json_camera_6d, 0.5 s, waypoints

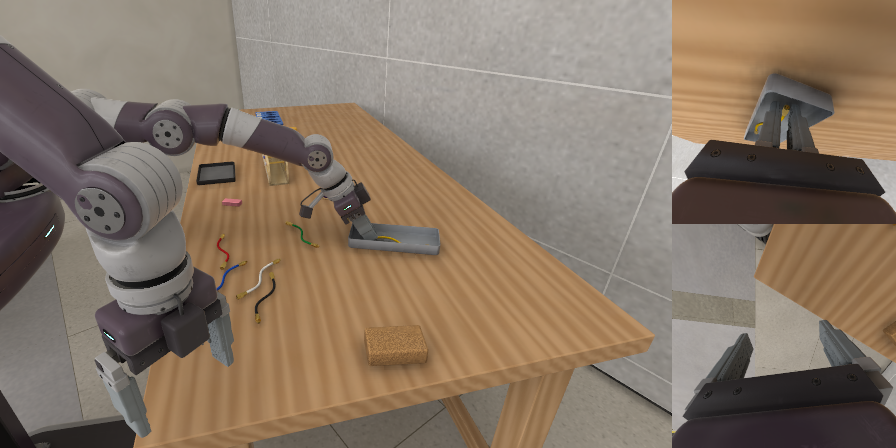R -163 169 422, 1 87 49, 58 -40 71, 94. L 75 21 899, 51 73 46, -8 -49 87, 15. Camera 480, -1 -87 -49
{"right": {"position": [-0.163, 0.169, 0.422], "rotation": [-0.811, -0.281, 0.512, 0.585, -0.398, 0.707], "gripper": 0.094}, "left": {"position": [0.075, 0.021, 0.899], "rotation": [-0.856, 0.478, 0.197, -0.076, -0.493, 0.867], "gripper": 0.015}}

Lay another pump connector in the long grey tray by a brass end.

{"right": {"position": [-0.163, 0.169, 0.422], "rotation": [-0.811, -0.281, 0.513, 0.585, -0.398, 0.707], "gripper": 0.094}, "left": {"position": [0.052, -0.024, 0.886], "rotation": [-0.904, 0.340, 0.258, 0.035, -0.544, 0.838], "gripper": 0.031}}
